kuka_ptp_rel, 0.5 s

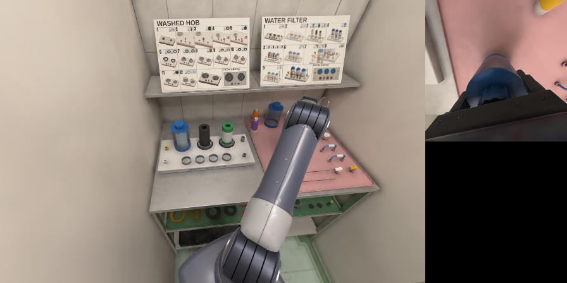R joints 56 62 44 0 74 -54, 412 -515 111, 0 0 -100, -4 -100 0, 92. Torso joints 509. Base. Camera 15 116 738, 64 -30 -70, -43 -90 0

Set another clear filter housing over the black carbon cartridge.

PTP_REL {A1 -6.42, A2 -10.37, A3 6.17, A4 -0.02, A5 4.13, A6 3.88}
GRIP(83.1)
